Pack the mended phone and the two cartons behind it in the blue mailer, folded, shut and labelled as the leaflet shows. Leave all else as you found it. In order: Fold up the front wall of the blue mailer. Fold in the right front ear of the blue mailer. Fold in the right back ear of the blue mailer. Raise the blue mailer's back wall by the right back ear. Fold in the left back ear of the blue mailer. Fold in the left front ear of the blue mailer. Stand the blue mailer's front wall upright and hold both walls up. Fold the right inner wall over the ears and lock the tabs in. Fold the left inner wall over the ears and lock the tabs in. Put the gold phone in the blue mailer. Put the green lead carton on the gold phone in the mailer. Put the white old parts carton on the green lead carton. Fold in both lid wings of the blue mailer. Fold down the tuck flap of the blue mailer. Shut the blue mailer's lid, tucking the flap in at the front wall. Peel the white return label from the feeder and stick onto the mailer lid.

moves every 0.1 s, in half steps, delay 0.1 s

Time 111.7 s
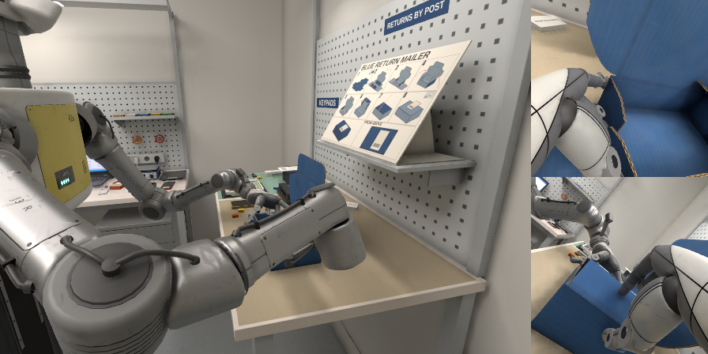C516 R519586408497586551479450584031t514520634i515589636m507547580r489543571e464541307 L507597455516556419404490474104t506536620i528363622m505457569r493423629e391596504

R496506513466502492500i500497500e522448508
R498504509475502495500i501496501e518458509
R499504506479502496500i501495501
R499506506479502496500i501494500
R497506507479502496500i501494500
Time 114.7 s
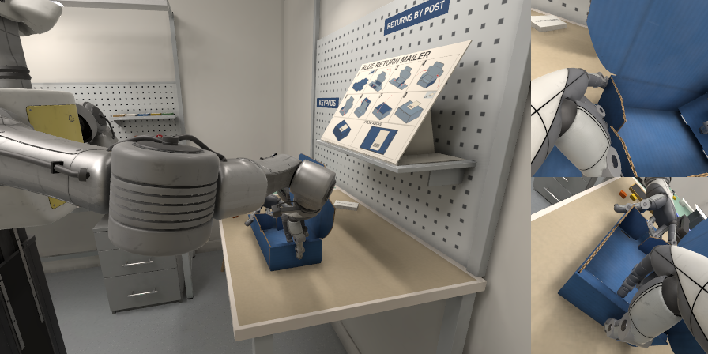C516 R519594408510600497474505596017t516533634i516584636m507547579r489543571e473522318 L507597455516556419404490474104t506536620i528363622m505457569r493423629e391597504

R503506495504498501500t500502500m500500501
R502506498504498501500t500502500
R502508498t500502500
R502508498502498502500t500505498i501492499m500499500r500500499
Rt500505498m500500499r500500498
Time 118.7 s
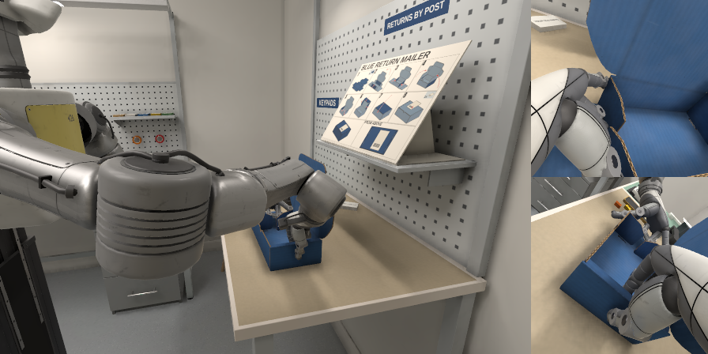C516 R520595406508600506472497596000t518544632i518563633m507548567r489546561e472523316 L507597455516557419404490474104t506536619i528363622m505457569r493423629e391596504

R496504509494500499500t503530484
Rt503531484
Rt503531484
Rt503531484 Lt500495504i500503502r496492503
Rt503531484 Li501494495r495490503
Rt503531483 Lt501493505r495487502
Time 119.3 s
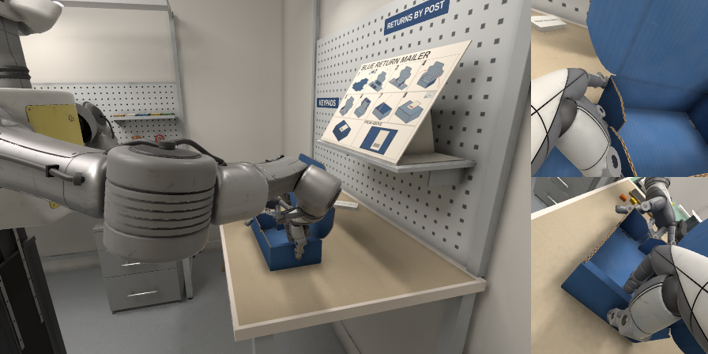C516 R520595406509600501472501596000t518544632i518563632m507548567r489546561e473522317 L507597455516557419404490474104t506534621i528362621m505457569r493423629e391596504

Rt503531483 Lt501493504i501495495r495485502
Rt503531484 Li501494494
Rt503531484 Lt500496503i501492492r495486502
Rt503531483 Lt500497502
Rt503531483
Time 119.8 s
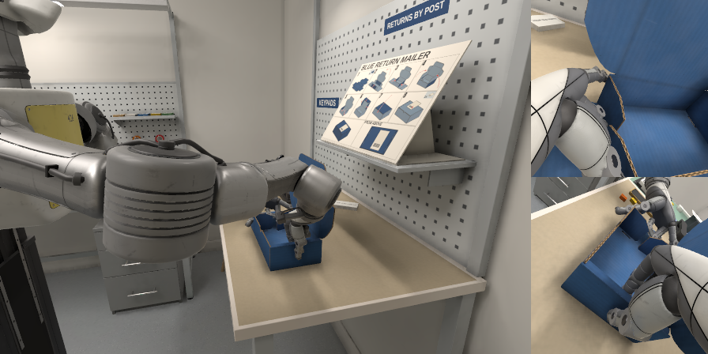C516 R520595406509600501472501596000t518544632i518563632m507548567r489546561e473522317 L506597455514557419404490475104t506530624i529351611m505457569r493420628e392596505

Rt503531483 Lt500503498r495498503
Rt503531483 Lt500501499r495499503
Rt503531484 Lt500499500r496499503
Rt503531483 Lt500497502r496497503
Rt503531483i503485494 Lr496494503
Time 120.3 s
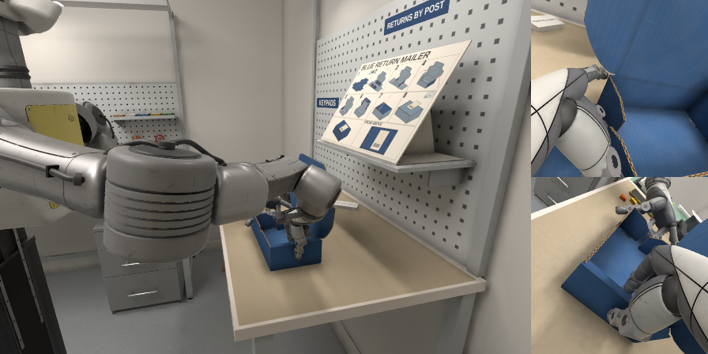C516 R520595406509600501472501596000t518544632i518563632m507548567r489546561e473522317 L507597455515557419404490475104t506535620i530349609m505457569r493423628e392596505

Rt502528485 Lt500498502r498493502
R496510509t502524488i502489496 L492516502498494509500t500498501r498491502
R496516509t501522490i501492497 L485502505497488507500t500498501
R495520507t501520491i501495498 L476494515499480506500r498491501
R495526507t501518493i501491497m500500501 L469488529499472504500t500499501r497493501
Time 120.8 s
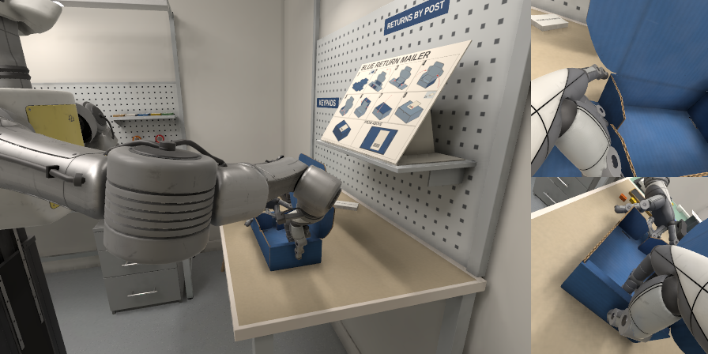C516 R520595406509600502472501596000t518544632i518563632m507549567r489546561e473523317 L505597456518557420405489471104t506532622i530349609m505457569r494416630e389598503

R495530505t501517493i501491497 L464482544498476502500r497497502
R495532505500500502500t501516494i501492498 L462476554t500501499i499499500r497502502
R495534507t501517494i501494498 L475466568500506502500r497505500
R495534507t501517494 L491470557500514502500r499504499
Rt501517493 L502482530
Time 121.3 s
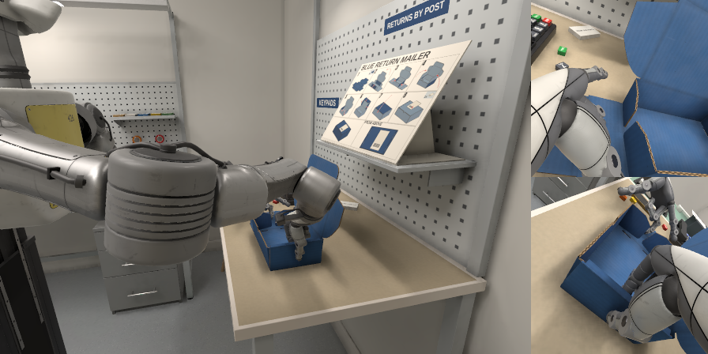C516 R520596407510600502472501596000t517541633i519561632m507549564r489546561e473523317 L497590469525558422409487462104t506532622i529348609m505457569r488415631e382597510

Rt501518493i500496499 Li500500499
R502500500500500500500t501519493 L501504496500498500500
Rt501519493 Li500500499
Rt502520493i501491497
Rt502519493i502489496 L496496499i500500501
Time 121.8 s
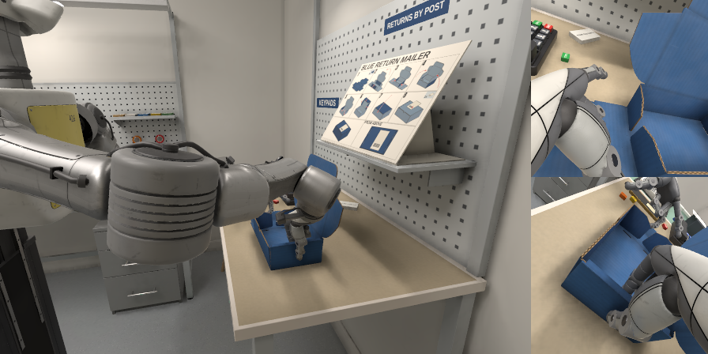C516 R520595407510600501472501596000t517542633i518563632m507549566r489546561e473523317 L498590470523557421408487463104t506532622i529349608m505457569r489416631e382597511

Rt502519493 Li500501501
R492514500t502518493 L497492507500506500500i500500501
R487530498501500504500t501518493 L498478523500514500500
R485540499t501518493 L499466537504524499500
R485540497501500504500t502519492i501491497 L500468543509530496500i500498498
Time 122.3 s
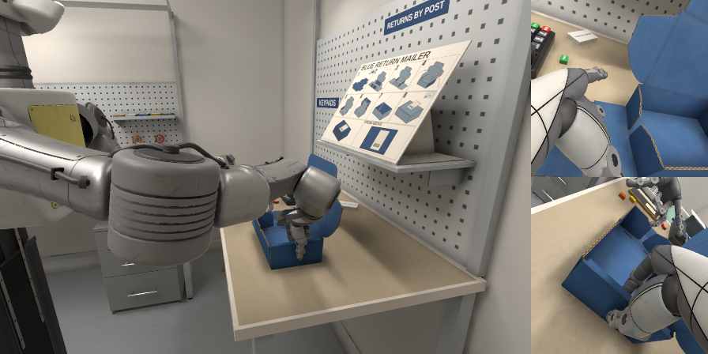C516 R520596407509600502472501596000t517542633i518562632m507550565r489546561e473524317 L497587473518558420406487469104t506532622i529348609m505457569r489416631e385592518

R485540497t502520492 L502476540515532491500i500497497
Rt502521493 L502486532520532488500
Rt502521493i501493498 L501490524522532487500
Rt502521493 L498492521522530487500i500501501
Rt502521492 L496494521522530487500
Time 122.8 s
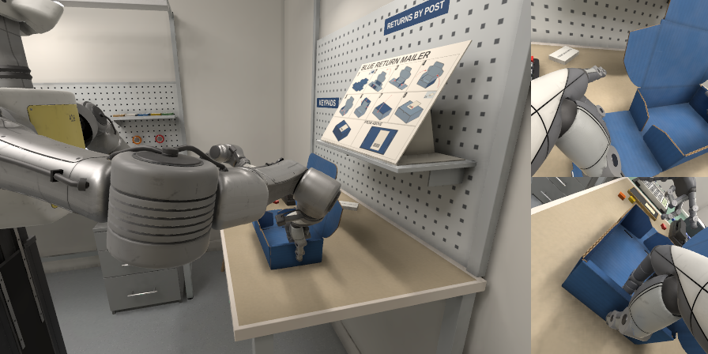C516 R520596408509600502473500596000t517541634i518561632m507549564r489546561e473524317 L497583482502569427400498496104t506532622i529346606m505457569r489416631e389580531

Rt502521492 L496494519524528485500i500502502
Rt502521492 L498494519524528485500
Rt502521492 L498494519522530486500i500501501
Rt502521492 L498494521522530487500
Rt502521492 L496494519524530487500
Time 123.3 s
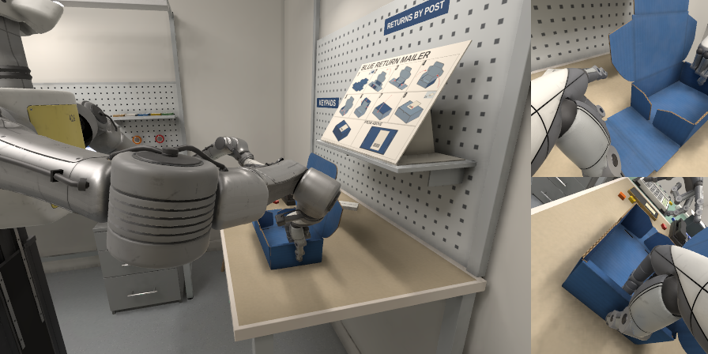C516 R520596408509600502473500596000t517541634i518561632m507549564r489546561e473524317 L495582488494582443403509523104t506532622i529348608m505457569r489416631e393572537

Rt502521492 L495494517524528485500
Rt502521492 L495494517522528486500
Rt502521492 L496494519522530487500
Rt502521492 L496494519524530487500
Rt502521492 L495494517524530487500
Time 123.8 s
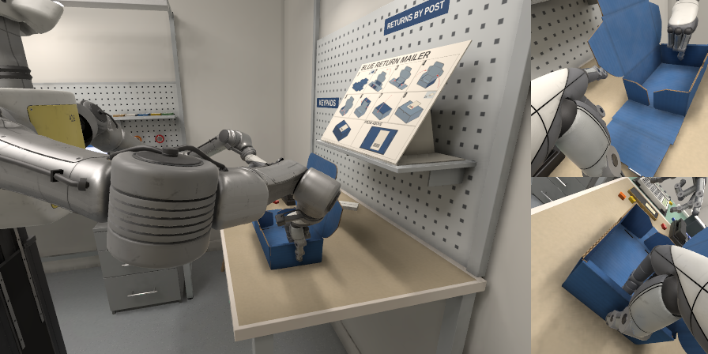C516 R520596408509600502473500596000t517541634i518561632m507549564r489546561e473524317 L494581494493593463415513550104t506532622i529348608m505457569r489416631e396565542

Rt502521492 L495496517522530486500
Rt502521492 L495496517522528486500
Rt502521492 L496496519522528487500
Rt502521492 L493496518524530487500
Rt502521492 L493496518524530487500
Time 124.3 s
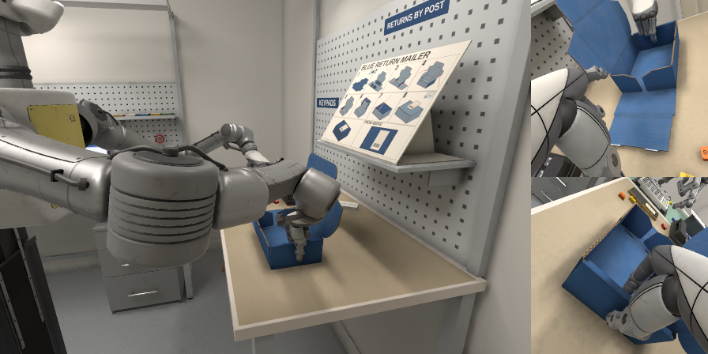C516 R520596408509600502473500596000t517541634i518561632m507549564r489546561e473524317 L493580500498599484433511573104t506532622i529348608m505457569r489416631e397559545

Rt502521492 L493496518522528487500
Rt502521492 L493496518522528486500
Rt502521492 L495498515518524488500
Rt502521492
Rt502521492 L500498500504504499500
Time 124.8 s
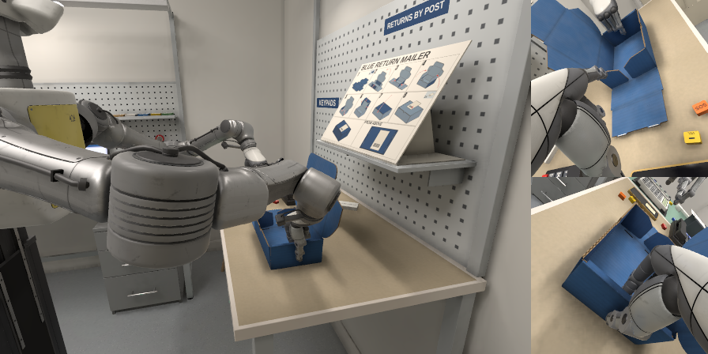C516 R520596408509600502473500596000t517541634i518561632m507549564r489546561e473524317 L492580505509600502453503588104t506532622i529348608m505457569r489416631e397555547

Rt502521492
Rt502521492 L502498498500500500500
Rt502521492 Lt509438514i503526520r500538475
Rt502521492 Lt521383480i503527520r500545437
Rt502521492 Lr503531442
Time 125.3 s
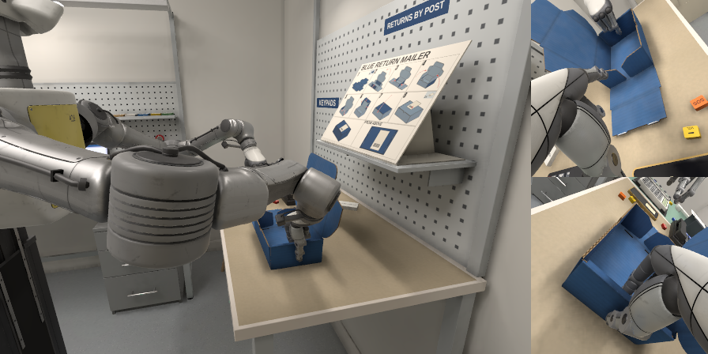C516 R520596408509600502473500596000t517541634i518561632m507549564r489546561e473524317 L492580505509600502453502588069t511495636i531363621m505457569r487445615e398555547

Rt502521492 L500500498t510452472i500512506
Rt502521492 Lt503490490r500500493
Rt502521492 Lt501497497r500499495
Rt502521492 Lt501498498r500498495
Rt502521492 Lt501497497i500501500
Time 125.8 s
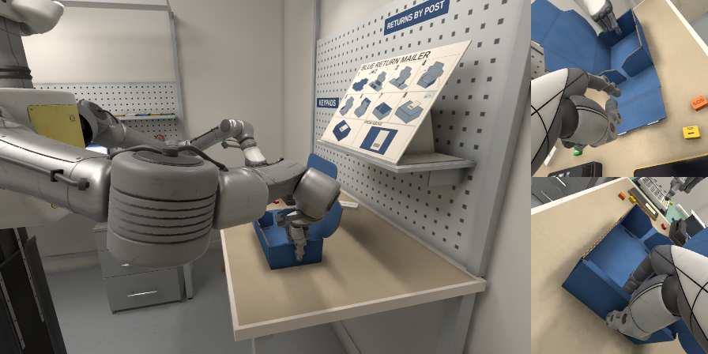C516 R520596408509600502473500596000t517541634i518561632m507549564r489546561e473524317 L492580505509600502453502588000t526418606i531381631m505457569r489460565e398555547

Rt502521492 Lt501497496
Rt501512496i501496499m500500502
Rt500501500i500499500m500500501
Rt500499500i500501500m500500501
Rm500500502
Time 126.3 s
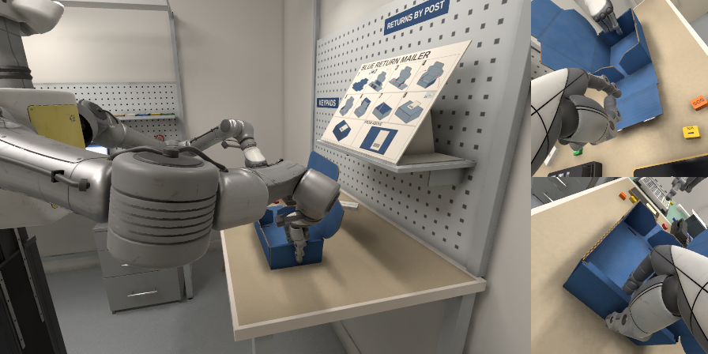C516 R519598407508600502472501596002t516536635i518561632m507549562r489546561e473525317 L492580505509600502453502588000t527416603i531382631m505457569r489459563e398555547

Rt501503499i500502500m500500502
Rt501502499i500503501m500500501
Rt500498499i499509502m500499503r500500501
Rt498489499i498519503m500498509r500498505
Rt498485499i498527503m500496512r500497507
